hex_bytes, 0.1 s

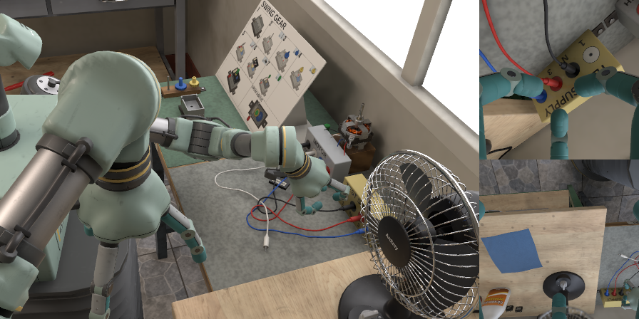R -96 484 368, -1 100 0, 24 0 97, 142, tips 0 -82 147, 71 41 147, -71 41 147. L 253 785 807, 57 79 24, -17 -17 97, 34, tips 0 24 133, 21 -13 133, -22 -12 133. Camera 881, 4 65 76, 100 -7 0

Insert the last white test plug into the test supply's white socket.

7FF80080080080080000080080080080080080080080080083E7E07BF85384F94EC4D800800800800800800800800800
